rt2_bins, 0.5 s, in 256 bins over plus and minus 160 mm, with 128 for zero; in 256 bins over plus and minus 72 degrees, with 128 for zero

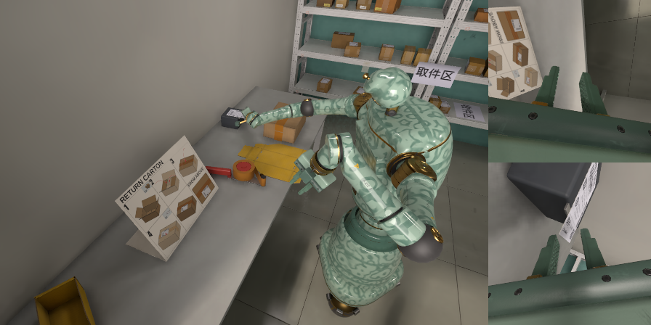R 660 -580 845, 26 -89 -37, 53 -18 82, 32. L 483 296 1103, 35 -27 -89, -61 66 -44, 30. Base. Camera 636 947 1725, 2 -77 -63, -100 -2 0

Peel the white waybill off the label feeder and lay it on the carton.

0 128 127 128 128 128 128 181 128 128 128 128 128 128 184 128 128 128
